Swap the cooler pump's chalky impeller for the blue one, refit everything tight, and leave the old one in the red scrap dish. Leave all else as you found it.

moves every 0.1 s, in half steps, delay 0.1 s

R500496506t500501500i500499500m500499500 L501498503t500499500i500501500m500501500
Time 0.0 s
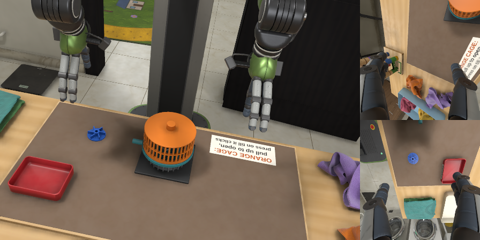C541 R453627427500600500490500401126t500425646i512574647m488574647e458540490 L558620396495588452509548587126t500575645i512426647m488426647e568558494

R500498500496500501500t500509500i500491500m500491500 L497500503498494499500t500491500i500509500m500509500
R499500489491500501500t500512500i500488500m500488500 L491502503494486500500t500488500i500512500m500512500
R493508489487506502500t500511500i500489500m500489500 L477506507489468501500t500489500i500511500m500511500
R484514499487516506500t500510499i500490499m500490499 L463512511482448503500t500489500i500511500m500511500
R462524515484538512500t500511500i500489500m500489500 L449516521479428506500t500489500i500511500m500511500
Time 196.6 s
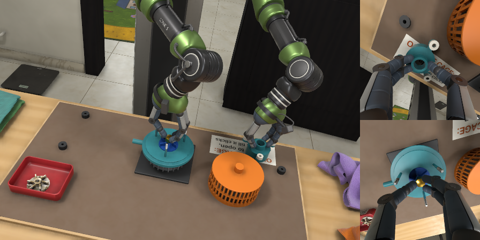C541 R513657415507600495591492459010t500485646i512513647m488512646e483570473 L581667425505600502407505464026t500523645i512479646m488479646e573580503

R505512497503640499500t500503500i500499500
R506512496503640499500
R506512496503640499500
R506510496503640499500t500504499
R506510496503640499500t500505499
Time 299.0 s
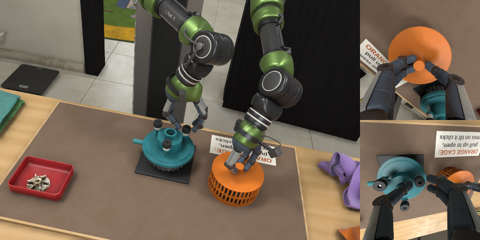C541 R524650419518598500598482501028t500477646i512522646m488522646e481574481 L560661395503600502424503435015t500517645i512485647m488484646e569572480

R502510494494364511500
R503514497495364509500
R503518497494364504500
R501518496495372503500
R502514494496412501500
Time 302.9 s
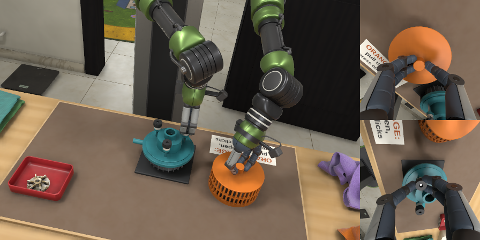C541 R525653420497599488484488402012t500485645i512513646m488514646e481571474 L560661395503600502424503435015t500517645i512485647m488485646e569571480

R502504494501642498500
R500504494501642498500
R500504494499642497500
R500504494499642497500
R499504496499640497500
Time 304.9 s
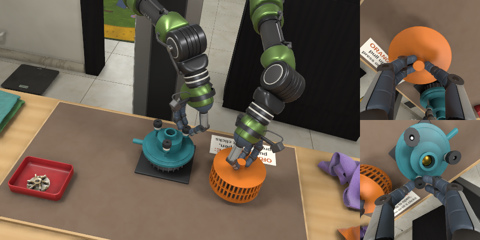C541 R525651419492599508428489568018t500481645i512514646m488518646e470579493 L560656395503600502425503434013t500515644i512485646m488485646e569573482

R432472508t500482500i500521500m500516500 L458400514
R395480514t500476500i500527500m500523500 L434400523
R367488520t500478500i500524500m500522500 L417408530
R354492524i500516500 L397434538502502501500
R351494526m500508500 L385462545
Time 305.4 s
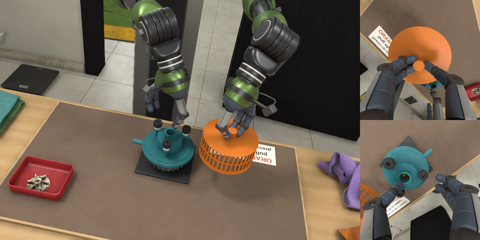C541 R505645422493599507428490568070t500455646i512542646m488542647e463582502 L547634400503600502425503434013t500515644i512485646m488485646e566577492

R351496526501500503500 L377484549
R351496526 L378498547
R351496526 L390504542
R354496524 L407506535
R365496522 L435508525
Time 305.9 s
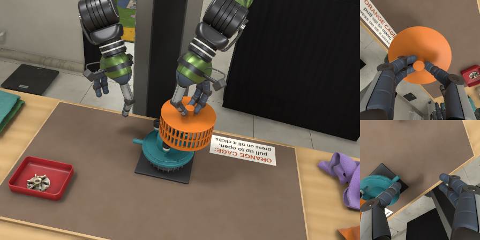C541 R471643429493599508428489568079t500451645i512547646m488547647e457582517 L521630412503600502424504435013t500515644i512485646m488485646e560579499

R383498519 L462510513
R414498512501498504500 L482512503
R443502509
R472504503
hold
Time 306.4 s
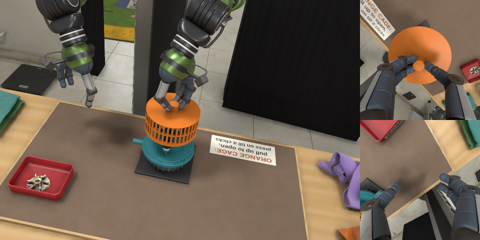C541 R450642433492599508427489568079t500451645i512547646m488547647e459582521 L514631415503600502424504435013t500515644i512485646m488485646e558579500

R499504497 L501504498
hold
hold
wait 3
R501502496
hold
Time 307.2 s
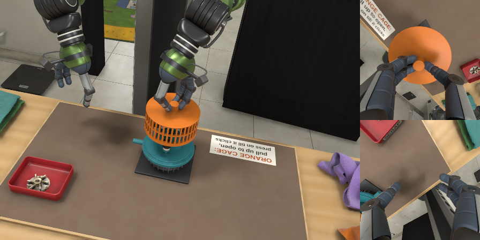C541 R449642433491599508428488568079t500451645i512547646m488547647e459582520 L513631415502600502424503435013t500515644i512485646m488485646e558579500

hold
hold
L502518494
L502534494
L502558494
L499572496
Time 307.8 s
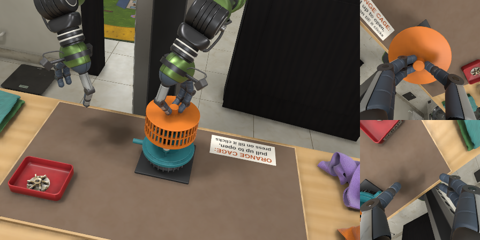C541 R449642433491599508428488568079t500451645i512547646m488547647e459582520 L514634415502600502424503435013t500515644i512485646m488485646e558579500

L501574496
L501566498
L501552496
L501544496
L501536496
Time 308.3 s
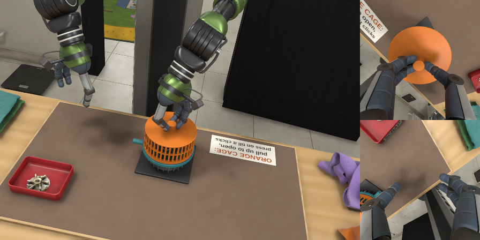C541 R449642433491599508428488568079t500451645i512547646m488547647e459582520 L513647414502600502424503435013t500515644i512485646m488485646e558579499

L503542499t500474487i500525488m500524489
Lt500473485i500524489m500523490
L503536497503500499500
L503526499
L503516499
